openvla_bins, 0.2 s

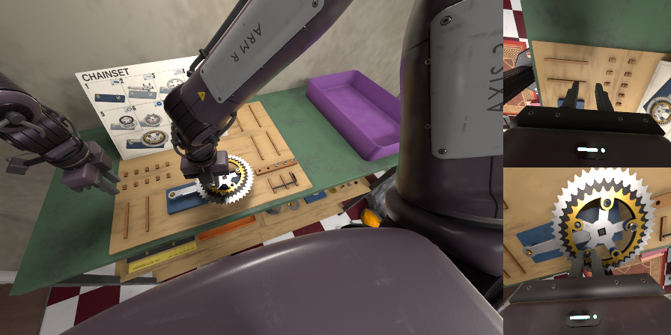R -115 48 502, -1 57 82, 99 -10 8, 12. L -388 50 473, 0 57 82, -33 -78 54, 30. Base. Camera 1389, 0 -57 -82

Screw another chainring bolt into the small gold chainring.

128 128 128 128 128 127 19 128 128 128 128 128 128 70 128 128 128
